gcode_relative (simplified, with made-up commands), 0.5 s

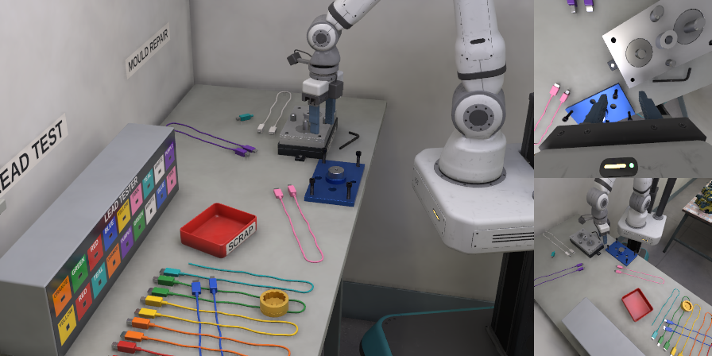R 392 -117 102, -1 1 -100, -67 -74 0, 56. Camera 700 1520 881, -9 -87 -49, -99 11 -1

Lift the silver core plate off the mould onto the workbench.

G91 G1 X11.4 Y-96.5 Z1.9 A-0.2 B0.2 C-56.0 S56.2
